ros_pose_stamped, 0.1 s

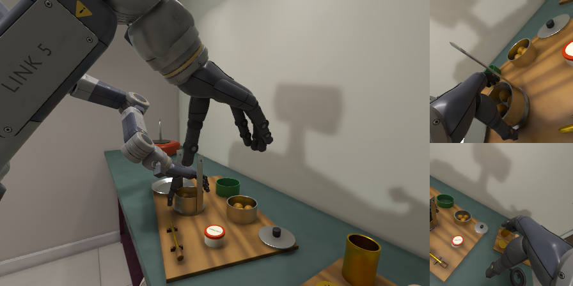R 516 -198 291, 11 21 -97, 95 26 16, 96, tips 15 -12 123, 21 106 124, 4 106 125, -13 107 122, -28 104 102. L 504 133 59, 17 18 -97, -96 -21 -21, 96, tips 15 19 120, 21 -113 120, 4 -112 122, -12 -113 118, -28 -109 99. Base. Camera 427 -509 360, 24 95 -18, 97 -24 2
right_pose: {position: {x: 0.5164, y: -0.1981, z: 0.2909}, orientation: {x: -0.596, y: -0.794, z: -0.116, w: 0.019}}
right_gripper: {position: 0.0960}
right_thumb: {thumb_x: 0.0149, thumb_y: -0.0120, thumb_z: 0.1231}
right_index: {index_x: 0.0211, index_y: 0.1056, index_z: 0.1242}
right_middle: {middle_x: 0.0039, middle_y: 0.1063, middle_z: 0.1253}
right_ring: {ring_x: -0.0126, ring_y: 0.1067, ring_z: 0.1216}
right_little: {little_x: -0.0282, little_y: 0.1044, little_z: 0.1022}
left_pose: {position: {x: 0.5044, y: 0.1331, z: 0.0594}, orientation: {x: -0.778, y: 0.616, z: -0.010, w: 0.126}}
left_gripper: {position: 0.0960}
left_thumb: {thumb_x: 0.0148, thumb_y: 0.0189, thumb_z: 0.1196}
left_index: {index_x: 0.0213, index_y: -0.1127, index_z: 0.1203}
left_middle: {middle_x: 0.0038, middle_y: -0.1125, middle_z: 0.1219}
left_ring: {ring_x: -0.0125, ring_y: -0.1128, ring_z: 0.1180}
left_little: {little_x: -0.0278, little_y: -0.1093, little_z: 0.0988}
base: {forward: 0.0000, left: 0.0000, turn_left: 0.000}

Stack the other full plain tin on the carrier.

right_pose: {position: {x: 0.5164, y: -0.1980, z: 0.2910}, orientation: {x: -0.596, y: -0.794, z: -0.117, w: 0.018}}
left_pose: {position: {x: 0.5041, y: 0.1331, z: 0.0661}, orientation: {x: -0.778, y: 0.616, z: -0.010, w: 0.126}}
left_thumb: {thumb_x: 0.0148, thumb_y: 0.0192, thumb_z: 0.1194}
left_index: {index_x: 0.0212, index_y: -0.1131, index_z: 0.1199}
left_middle: {middle_x: 0.0039, middle_y: -0.1137, middle_z: 0.1214}
left_ring: {ring_x: -0.0125, ring_y: -0.1139, ring_z: 0.1175}
left_little: {little_x: -0.0283, little_y: -0.1102, little_z: 0.0983}
base: {forward: -0.0001, left: -0.0003, turn_left: 0.000}
